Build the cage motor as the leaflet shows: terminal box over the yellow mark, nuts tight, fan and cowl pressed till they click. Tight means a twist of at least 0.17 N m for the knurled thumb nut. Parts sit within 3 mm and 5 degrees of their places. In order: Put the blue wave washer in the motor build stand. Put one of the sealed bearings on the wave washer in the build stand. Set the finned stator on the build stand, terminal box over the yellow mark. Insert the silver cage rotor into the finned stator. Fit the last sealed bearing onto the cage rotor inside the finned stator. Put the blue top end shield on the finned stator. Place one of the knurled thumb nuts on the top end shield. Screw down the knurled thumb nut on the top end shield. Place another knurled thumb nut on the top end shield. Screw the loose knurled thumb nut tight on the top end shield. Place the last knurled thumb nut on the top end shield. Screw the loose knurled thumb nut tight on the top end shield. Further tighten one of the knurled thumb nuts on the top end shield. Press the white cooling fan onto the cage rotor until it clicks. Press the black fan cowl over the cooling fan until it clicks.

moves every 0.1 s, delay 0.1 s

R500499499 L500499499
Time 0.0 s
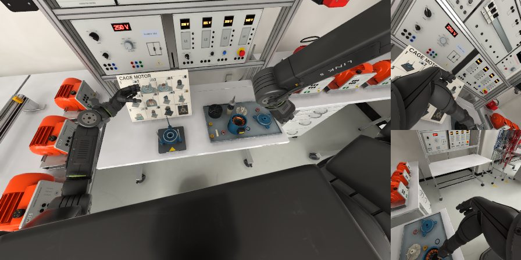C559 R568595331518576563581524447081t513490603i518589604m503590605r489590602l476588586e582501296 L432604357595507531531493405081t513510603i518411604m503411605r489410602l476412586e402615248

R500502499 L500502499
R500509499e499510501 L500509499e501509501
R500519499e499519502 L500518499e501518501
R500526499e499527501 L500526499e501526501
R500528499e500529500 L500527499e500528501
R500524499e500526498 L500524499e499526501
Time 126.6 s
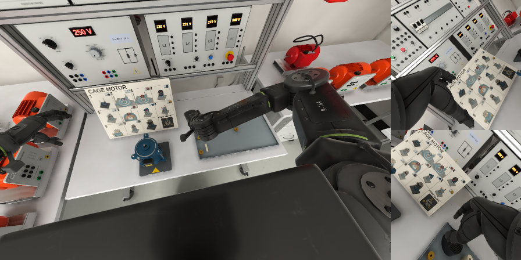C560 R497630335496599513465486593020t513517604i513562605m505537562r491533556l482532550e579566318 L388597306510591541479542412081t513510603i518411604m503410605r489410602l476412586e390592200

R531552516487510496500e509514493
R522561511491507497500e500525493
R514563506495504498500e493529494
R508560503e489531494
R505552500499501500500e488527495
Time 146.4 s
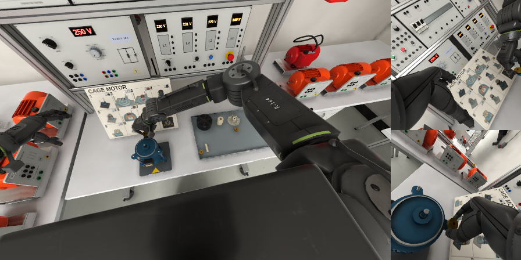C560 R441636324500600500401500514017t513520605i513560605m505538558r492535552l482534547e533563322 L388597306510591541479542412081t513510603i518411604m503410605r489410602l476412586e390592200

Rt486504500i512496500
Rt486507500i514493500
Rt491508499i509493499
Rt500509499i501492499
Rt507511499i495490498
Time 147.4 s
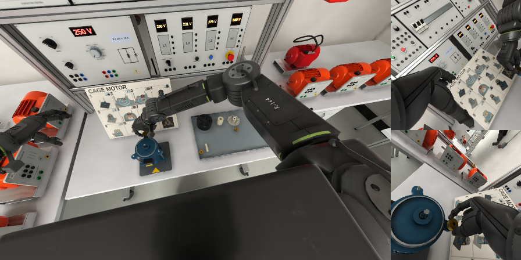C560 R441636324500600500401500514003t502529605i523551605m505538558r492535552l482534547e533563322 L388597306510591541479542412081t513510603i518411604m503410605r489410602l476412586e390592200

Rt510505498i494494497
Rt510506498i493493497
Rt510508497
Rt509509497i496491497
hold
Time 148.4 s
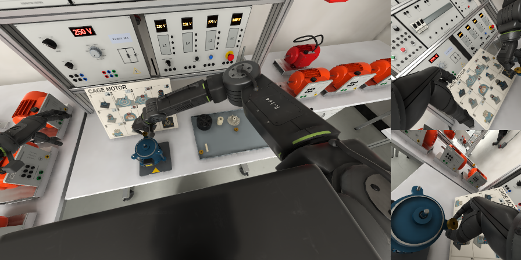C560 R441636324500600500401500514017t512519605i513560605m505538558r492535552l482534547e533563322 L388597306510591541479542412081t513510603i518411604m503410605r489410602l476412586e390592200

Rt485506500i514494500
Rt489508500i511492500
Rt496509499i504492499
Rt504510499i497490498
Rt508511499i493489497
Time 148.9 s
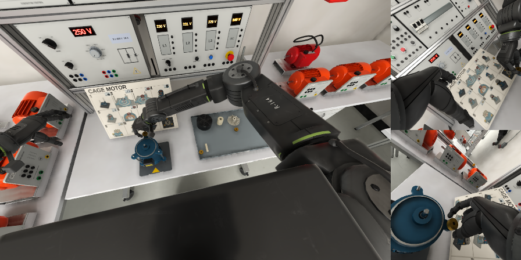C560 R441636324500600500401500514002t499529604i527550604m505538558r492535552l482534547e533563322 L388597306510591541479542412081t513510603i518411604m503410605r489410602l476412586e390592200

Rt509506500i494492498
Ri495493498
Rt509505499i495494497
Rt510505499i495494497
Rt511506498i494494497
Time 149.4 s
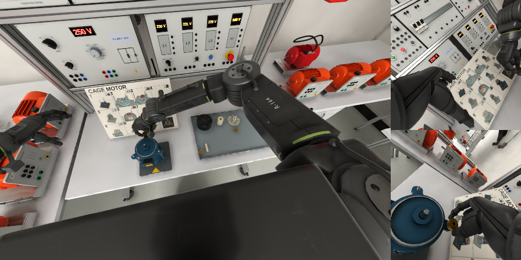C560 R441636324500600500401500514005t503528605i523552605m505538558r492535552l482534547e533563322 L388597306510591541479542412081t513510603i518411604m503410605r489410602l476412586e390592200

Rt511507498i494493497
Rt511508497i494492497
Rt510509497i495491497
hold
Rt504499500i497501500
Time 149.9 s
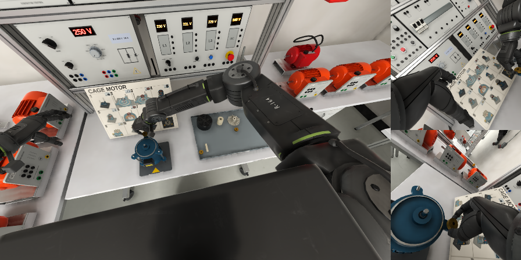C560 R441636324500600500401500514010t511524605i514555605m505538558r492535552l482534547e533563322 L388597306510591541479542412081t513510603i518411604m503410605r489410602l476412586e390592200

Rt502496500i498504500
Rt502495500i499505500
Rt498497500i502503500
Rt491500500i508500500
Rt486504500i513496500
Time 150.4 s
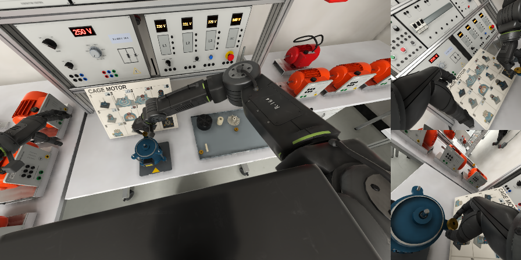C560 R441636324500600500401500514017t510519605i515560605m505538558r492535552l482534547e533563322 L388597306510591541479542412081t513510603i518411604m503410605r489410602l476412586e390592200

Rt486507500i514493500
Rt492508499i507492499
Rt501510499i500491498
Rt508511499i494489497
Rt509510499i494490497
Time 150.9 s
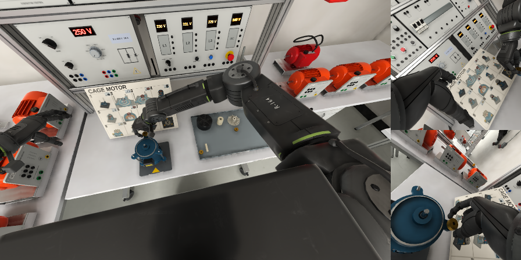C560 R441636324500600500401500514001t500530604i526550604m505538558r492535552l482534547e533563322 L388597306510591541479542412081t513510603i518411604m503410605r489410602l476412586e390592200

Rt509505500i495493498
Ri495494498
Rt509505499i494494498
Rt510505498i494494497
Rt511506498i494494497
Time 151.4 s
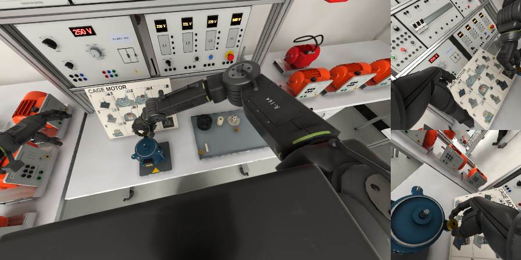C560 R441636324500600500401500514005t503527605i522552605m505538558r492535552l482534547e533563322 L388597306510591541479542412081t513510603i518411604m503410605r489410602l476412586e390592200

Rt511507497i494493497
Rt510509497i494492497
Rt509510497
hold
Rt503498500i498503500
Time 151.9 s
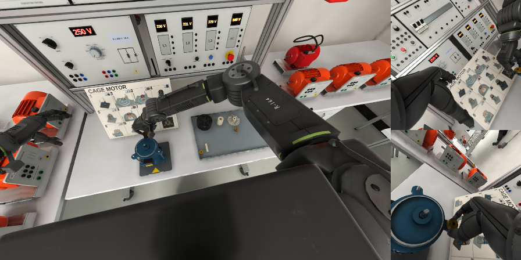C560 R441636324500600500401500514010t512524605i513555605m505538558r492535552l482534547e533563322 L388597306510591541479542412081t513510603i518411604m503410605r489410602l476412586e390592200

Rt502495500i499505500
Rt499495500i500505500
Rt494498500i506502500
Rt487502500i511498500
Rt485506500i514493500
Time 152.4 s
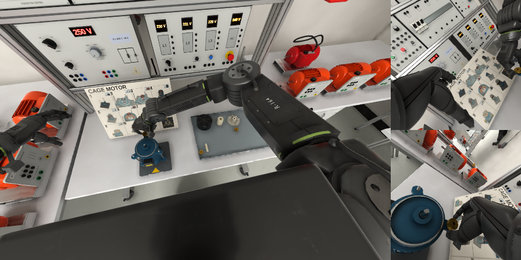C560 R441636324500600500401500514016t508520605i518560605m505538558r492535552l482534547e533563322 L388597306510591541479542412081t513510603i518411604m503410605r489410602l476412586e390592200

Rt490508500i510492500
Rt498509499i503492499
Rt506511499i496490498
Rt509511498i494489497
Rt509506500i495493498
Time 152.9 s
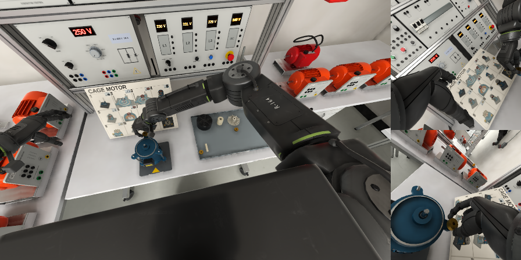C560 R441636324500600500401500514001t500530604i526550605m505538558r492535552l482534547e533563322 L388597306510591541479542412081t513510603i518411604m503410605r489410602l476412586e390592200

Ri495493498
Rt509505499i494494497
Rt510505498i494494497
Rt511506498i494494497
Rt511507497i494493497
Rt511508497i494492497
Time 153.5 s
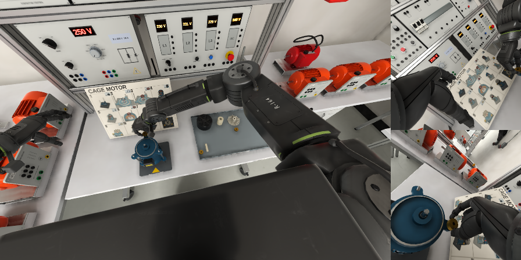C560 R441636324500600500401500514007t505526604i520553605m505538558r492535552l482534547e533563322 L388597306510591541479542412081t513510603i518411604m503410605r489410602l476412586e390592200

Rt510509497i495491497
Rt508510497
Rt503499500i497501500
Rt502496500i499504500
Rt501495500i499505500
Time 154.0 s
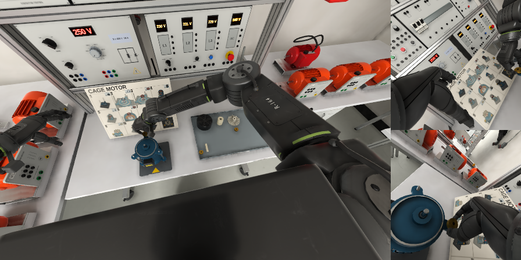C560 R441636324500600500401500514012t513523604i513556605m505538558r492535552l482534547e534563322 L388597306510591541479542412081t513510603i518411604m503410605r489410602l476412586e390592199

Rt496497500i503503500
Rt489500500i509500500
Rt485505500i514495500
Rt487507500i513493500
Rt495509500i506492500
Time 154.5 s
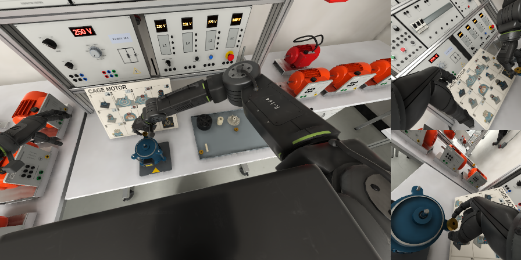C560 R441636324500600500401500514013t501521605i524557605m505538558r492535552l482534547e533563322 L388597306510591541479542412081t513510603i518411604m503410605r489410602l476412586e390592200

Rt503510499i498491498
Rt508511499i493489497
Rt509507500
Rt508505500i495493498
Rt509505499i496494498
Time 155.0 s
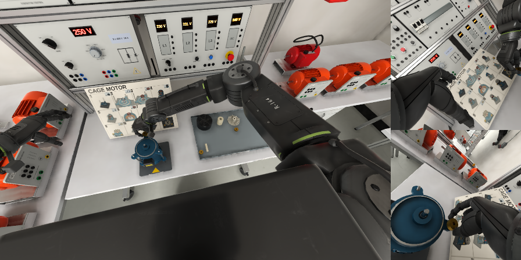C560 R441636324500600500401500514002t501529605i524550605m505538558r492535552l482534547e533563322 L388597306510591541479542412081t513510603i518411604m503410605r489410602l476412586e390592200

Rt510505498i495494497
Rt510506498i494494497
Rt510507498i493493497
Rt510508497i494492497
Rt510509497i495491497
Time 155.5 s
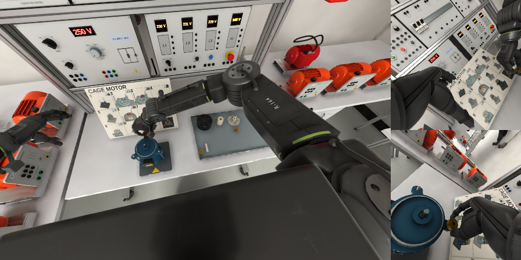C560 R441636324500600500401500514008t506525605i518554605m505538558r492535552l482534547e533563322 L388597306510591541479542412081t513510603i518411604m503410605r489410602l476412586e390592200

Rt509510497i497491497
Rt504500500i497501500
Rt503497500i499503500
Rt501495500i499505500
Rt499496500i502503500
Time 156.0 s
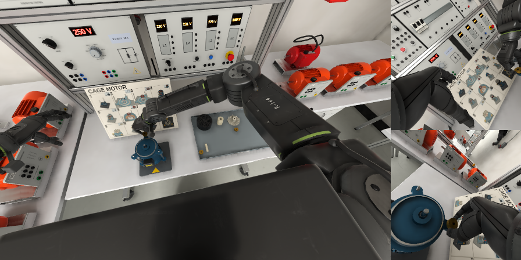C560 R441636324500600500401500514013t513522605i512557605m505538558r492535552l482534547e533563322 L388597306510591541479542412081t513510603i518411604m503410605r489410602l476412586e390592199

Rt492499500i507501500
Rt487503500i513497500
Rt485507500i513493500
Rt491508499i508492499
Rt500510499i501491499
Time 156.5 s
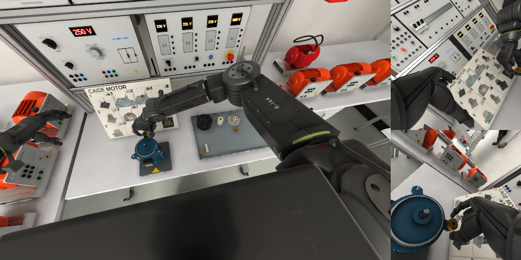C560 R441636324500600500401500514011t499523605i526555605m505538558r492535552l482534547e533563322 L388597306510591541479542412081t513510603i518411604m503410605r489410602l476412586e390592200

Rt507511499i495490498
Rt509510499i494490497
Rt509506500i495493498
Rt509505500i495494498
Rt510505499
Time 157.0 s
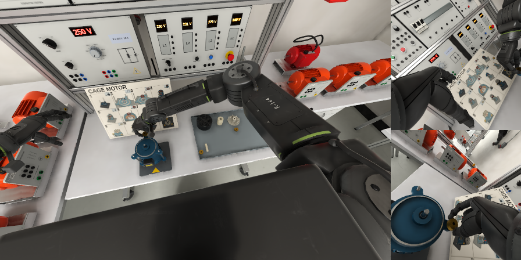C560 R441636324500600500401500514002t501529604i525550605m505538558r492535552l482534547e533563322 L388597306510591541479542412081t513510603i518411604m503410605r489410602l476412586e390592200

Rt510505498i494494497
Rt511506498i494493497
Rt510507498i493493497
Rt510509497i494492497
Rt509510497
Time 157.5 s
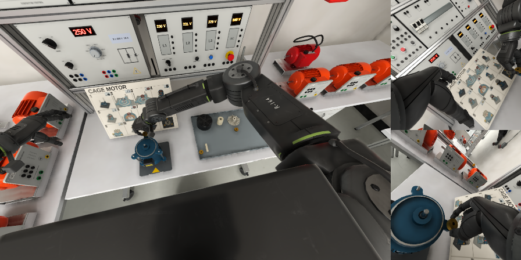C560 R441636324500600500401500514009t508525605i517554605m505538558r492535552l482534547e533563322 L388597306510591541479542412081t513510603i518411604m503410605r489410602l476412586e390592200

hold
Rt503498500i498502500
Rt502495500i499505500
Rt500495500
R501500499t495497500i505503500
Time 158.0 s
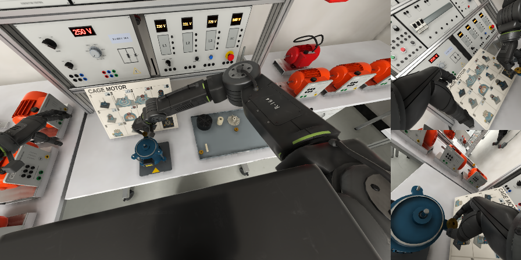C560 R441636324500600500401500514014t514521605i513558605m505538558r492535552l482534547e533563322 L388597306510591541479542412081t513510603i518411604m503410605r489410602l476412586e390592199

Rt488501500i510498500
Rt485506500i514494500
Rt489508500i511492500
Rt496509499i504492499
Rt504510499i497491498
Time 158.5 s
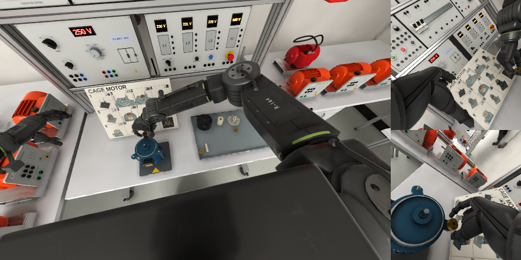C560 R441636324500600500401500514009t498524605i527554605m505538558r492535552l482534547e533564322 L388597306510591541479542412081t513510603i518411604m503410605r489410602l476412586e390592200

Rt508511499i493489497
Rt509506500i494493498
hold
Rt509505499
Rt510506498i495494497
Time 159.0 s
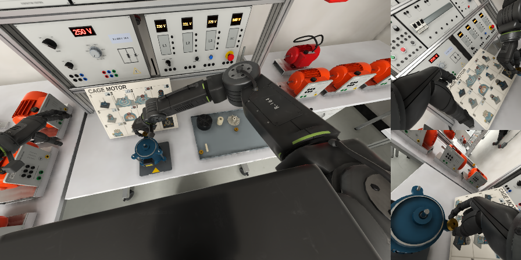C560 R441636324500600500401500514003t501529605i523551605m505538558r492535552l482534547e533564322 L388597306510591541479542412081t513510603i518411604m503410605r489410602l476412586e390592200

Rt511506498i494494497
Rt511507498i493493497
Rt511508497i494492497
Rt510509497i495491497
Rt509510497
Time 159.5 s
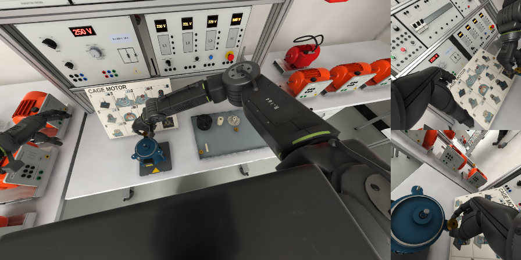C560 R441636324500600500401500514009t509524605i515555605m505538558r492535552l482534547e533564322 L388597306510591541479542412081t513510603i518411604m503410605r489410602l476412586e390592200

Rt504499500i498501500
Rt502497500i499504500
Rt501495500i499505500
Rt498497500i503503500
Rt491499500i509500500
